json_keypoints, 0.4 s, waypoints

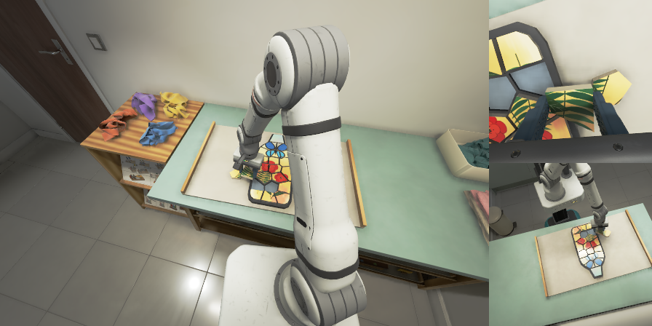R 472 182 73, 0 0 -100, 30 95 0, 52. Base. Camera -1 156 739, 62 5 -79, 9 -100 0
{"arm": {"points": [471.9, 181.6, 193.4, 461.4, 147.8, 73.2, 483.1, 216.3, 73.5]}, "base": [0.0, 0.0, 0.000]}

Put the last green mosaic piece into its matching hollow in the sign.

{"arm": {"points": [440.3, 138.9, 181.4, 437.1, 111.4, 61.4, 442.9, 166.2, 61.3]}}
